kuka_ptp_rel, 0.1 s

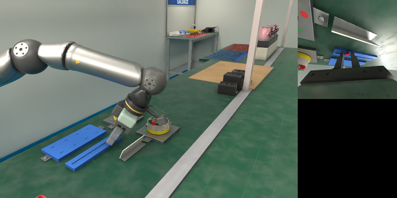R joints 38 63 -42 51 32 110 -9, 384 -454 26, -27 49 -83, -88 -48 0, 21. Torso joints 331. Base. Camera -23 -879 386, 76 53 -37, 57 -82 -1

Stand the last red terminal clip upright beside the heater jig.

GRIP(9.2)
